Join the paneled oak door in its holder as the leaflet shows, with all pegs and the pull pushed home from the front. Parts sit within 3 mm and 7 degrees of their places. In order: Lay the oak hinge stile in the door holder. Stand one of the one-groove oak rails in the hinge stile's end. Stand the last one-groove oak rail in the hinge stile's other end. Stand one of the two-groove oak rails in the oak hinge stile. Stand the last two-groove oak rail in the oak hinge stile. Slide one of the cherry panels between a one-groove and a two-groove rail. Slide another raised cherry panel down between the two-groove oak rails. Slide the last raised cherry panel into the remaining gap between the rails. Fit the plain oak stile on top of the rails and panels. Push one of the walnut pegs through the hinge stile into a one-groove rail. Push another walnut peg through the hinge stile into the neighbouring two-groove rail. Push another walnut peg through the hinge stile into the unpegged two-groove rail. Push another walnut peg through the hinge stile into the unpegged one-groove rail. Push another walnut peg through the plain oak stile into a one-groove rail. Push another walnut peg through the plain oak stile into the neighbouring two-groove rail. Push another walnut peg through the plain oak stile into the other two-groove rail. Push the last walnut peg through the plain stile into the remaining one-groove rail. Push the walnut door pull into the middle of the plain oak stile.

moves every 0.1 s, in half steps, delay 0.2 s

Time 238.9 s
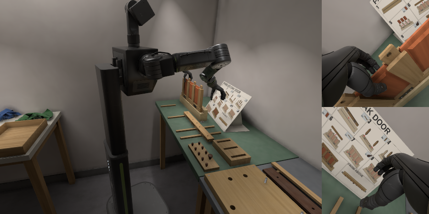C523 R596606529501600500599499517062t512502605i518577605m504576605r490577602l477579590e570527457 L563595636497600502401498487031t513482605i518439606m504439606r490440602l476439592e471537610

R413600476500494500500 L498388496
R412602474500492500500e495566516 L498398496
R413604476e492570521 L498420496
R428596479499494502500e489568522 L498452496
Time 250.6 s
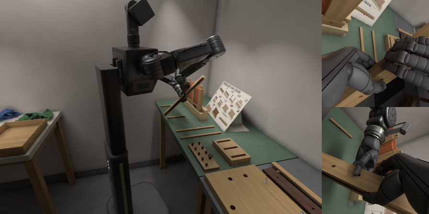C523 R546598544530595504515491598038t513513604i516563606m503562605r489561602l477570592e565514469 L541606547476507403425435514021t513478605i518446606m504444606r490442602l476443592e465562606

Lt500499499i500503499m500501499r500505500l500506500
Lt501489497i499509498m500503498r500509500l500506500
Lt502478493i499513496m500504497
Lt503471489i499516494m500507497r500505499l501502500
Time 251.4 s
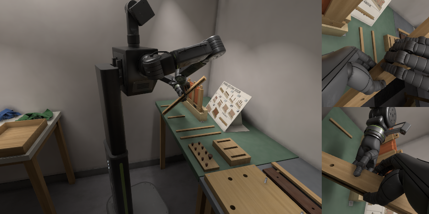C523 R546598544530595504515491598038t512513604i518563606m503563605r489562602l477570592e565514469 L542606547476507403425436514015t516475604i517449605m503448605r489449603l476450592e465562606

Lt498476491l501504499
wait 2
R498498499t500519497i500489498m500495499r500498500
Rt501500500i500500501m500499500r500499500 Lt497475490l502503499
Rt500499500i500501500m500501500r500501500l500501500
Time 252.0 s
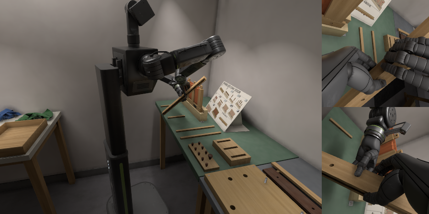C523 R546598544530595504515491598038t512512604i518563606m503563605r489562602l477570592e565514469 L541606547476507403425436514015t515476604i517449605m503448605r490449603l476451592e465562606

R498498496t500499500i500502500m500502500r500502500l500502500
Rt499500500i500502500m500503500r500503500l500503500
Rt500499500i500503500m500503500r500504500l501501500 Lt496475491m501505498
Rt500494500i500508500m500508500r500509500l500506498
Rt501490499i500511499m500511499r500512500l500511496
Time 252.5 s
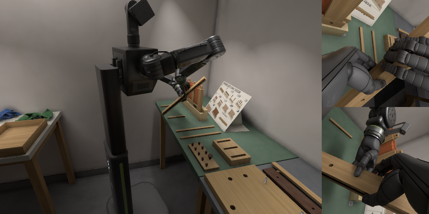C523 R546598544530595504515491598044t512509605i518566606m503565606r489564602l477573592e565514469 L541607547476507403425435514015t515476604i517449605m503448605r490449603l477451592e465562606

Rt501492500m500509500l499510496
Rt501497500l500505498 Lt495475490r501506497l501502499
Rt500501500m500502500l500499500
Rl500497501
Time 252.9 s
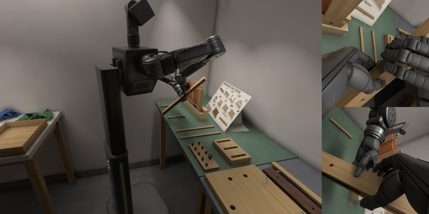C523 R546598544530595504515491598063t513500604i518576605m503576605r489576602l477582589e565514469 L541607547476507403425435514015t515476605i517449605m504448605r490449603l477451592e465562606

Rl500496502 Li500514495r500505498
Rl500499501
Rl500498501
hold
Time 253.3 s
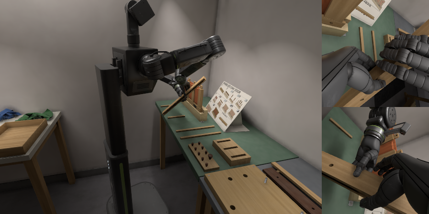C523 R546598544530595504515491598062t513502604i518577605m503577605r489577602l477580590e565514469 L541607547476507403425435514015t514476604i517449605m504448605r489449602l476450592e465562606

hold
R498496499 Lt494479491i500513495m500504498l502502499
R495488496 Lt493483494i501511497m500503499r501504498
R492476497
R486462495e491464496 Lt496481494l501501500
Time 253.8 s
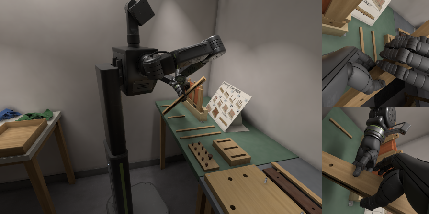C523 R546598544530595504515491598062t513502604i518577605m503577605r489577602l477578590e565514469 L541607547476507403425435514016t511476604i517448606m504448605r489449602l477450591e465562606

R482448494 Lt499482494i499510496r501503499l501500500
R478430493 L499492502504500498500i499509497m500502499
R474412491 L504484511510502497500t502481494l500502499
R474396488e470416473 L511468526519504492500
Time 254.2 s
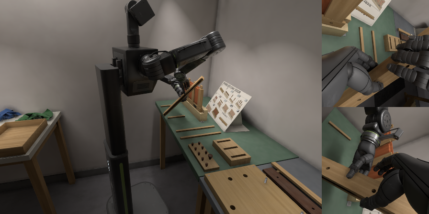C523 R543590544530595504515491598062t513502604i518577605m503577605r489577602l477578590e563507468 L541606547476507403425436513016t508477604i518449606m504448605r490448602l477448592e465562606

R474384485e462408464 L519450544530504487500t503482495r500504498l500502500
R472374484e456404455 L524436558538506483500t503481494i499511496m500503499
R470368483e451406446 L527430565542506481500t504478493i499512496m500504499
R472378484e452420447 L527428565542506481500t504476491i499514494m500505498l500503499
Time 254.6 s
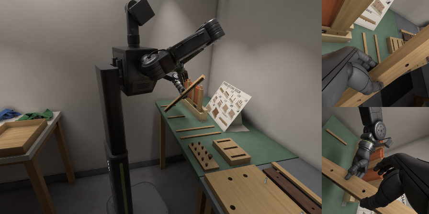C523 R539572542530595504515491598063t513502604i518577605m503577605r489577602l477578590e558493462 L544601553475522406421439506016t509476604i518448606m504447605r490448602l477449592e465555609

R478402486e461440456 L528428563542506481500t505475490i499515494
R486434489e474464471 L527428565542508481500
Re488482483 L528428566544508481500
L528428566546508479500
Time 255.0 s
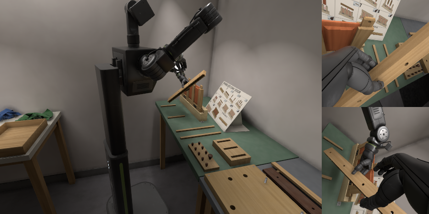C523 R536555540530595504515491598063t513502604i518577605m503577605r489577602l477578590e551482455 L549590565475546415415447496015t511475604i518448606m504448605r490449601l476450591e466544611

L528430566546506479500
R498498496 L527438565543506479500
L526450562542506481500
L525460561542506481500
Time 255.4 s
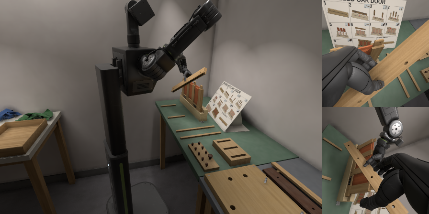C523 R536554540530595504515491598063t513502604i518577605m503577605r489577602l477578590e550481454 L554579578480571432409461487015t511475604i518447606m504448605r490449601l477450591e466536611

L526468559542506481500t504477491l499501500
L525472561544508481500
L526474562544508481500
L527476565546508479500e505476496
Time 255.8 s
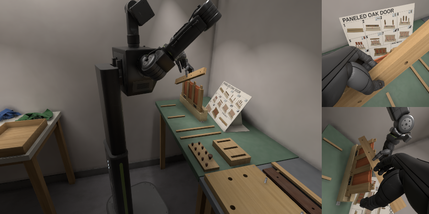C523 R535554540530595504515491598063t513502604i518577605m503577605r489577602l477578590e550481454 L559575589486587452405475483015t512475604i518447606m504448605r490449601l476450591e467532611

L525476563546506479500i498517494m500505498l500502500e507480498
L525476561543506479500e507482498
L524476558542506481500e502484497
L524486555539506481500
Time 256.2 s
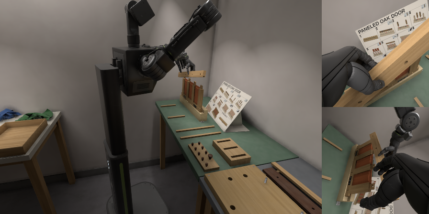C523 R535554540530595504515491598063t513502604i518577605m503577605r489577602l477578590e550481454 L563572600493596473402488482015t512475604i517447606m503448605r490449601l476451592e468528611

L524496548535506483500i501518493l501502500
L519508534527504487500
L514516518
L508518506
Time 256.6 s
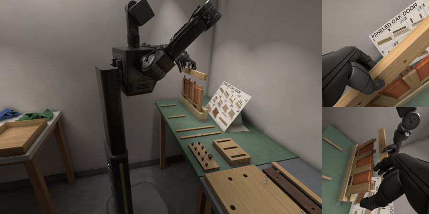C523 R535554540530595504515491598063t513502604i518577605m503577605r489577602l477578590e550481454 L567571609502600492401501484015t513475604i519447606m503448605r490450601l476452592e468527610

hold
hold
L498498496
hold
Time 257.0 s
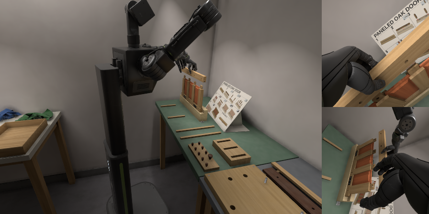C523 R535554540530595504515491598063t513502604i518577605m503577605r489577602l477578590e550481454 L569574611503600495401502485015t514475604i520447606m503448605r490450601l476452592e469528610

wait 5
R496498495 L500500490501504498500
L502504487500508497500
L504516488500508497500
L502526491r500502500l502502499
L499530494
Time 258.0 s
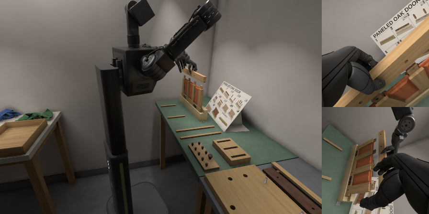C523 R535554540530595504515491598063t513502604i518577605m503577605r489577602l477578590e550481454 L569575610504600495401504488015t514475604i520447606m503448605r490450601l476452592e469529610

L498526496
L498518496
L498508496
hold
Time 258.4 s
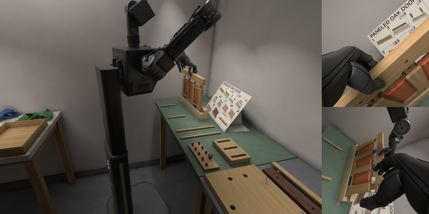C523 R535554540530595504515491598063t513502604i518577605m503577605r489577602l477578590e550481454 L569579610504600495401504488015t514475604i520447606m503448605r490450602l478452592e469531610

hold
Lt501477491i497518492r500503499l500502499
hold
L498498496498502499500
L500500497
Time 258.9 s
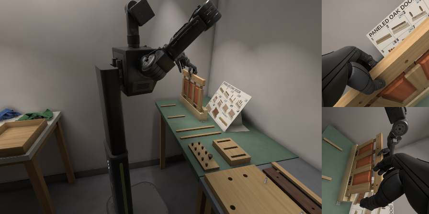C523 R535554540530595504515491598063t513502604i518577605m503577605r489577602l477578590e550481454 L569580610504600495401504488015t514476604i519448606m503448605r490450601l477452591e469532610

L500504497
L500508497
L498510496
L498512496
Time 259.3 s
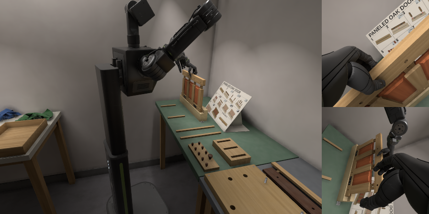C523 R535554540530595504515491598063t513502604i518577605m503577605r489577602l477578590e550481454 L569581610505600494401504489015t514476604i519448606m503448605r489450601l477452591e469532610

L498514496
L498518496500500500500
L501498498
L500498500
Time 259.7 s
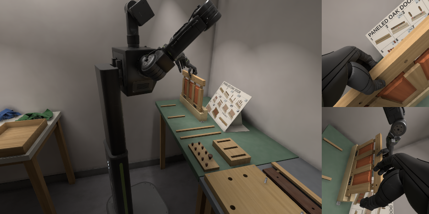C523 R535553539530595504515491598063t513502604i518577605m503577605r489577602l477578590e550481454 L569582610506600494401505489015t514476604i519448606m503449605r489450601l477453591e469533610

L500498500t500477491i498518493m501503499
hold
hold
hold
